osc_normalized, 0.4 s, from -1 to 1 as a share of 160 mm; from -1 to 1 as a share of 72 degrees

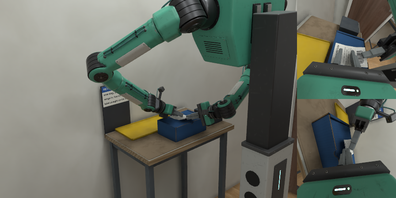R 325 -4 98, 88 32 -36, 38 0 93, 0. L 393 7 97, -9 -86 -50, -99 0 16, 27. Base. Camera -746 1044 699, 76 -57 -32, -61 -79 -4

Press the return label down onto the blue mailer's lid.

[0.006, 0.001, 0.000, 0.004, 0.001, 0.000, 0.77, 0.000, 0.000, 0.000, 0.000, 0.000, 0.000, 0.50, 0.000, 0.000, 0.000]
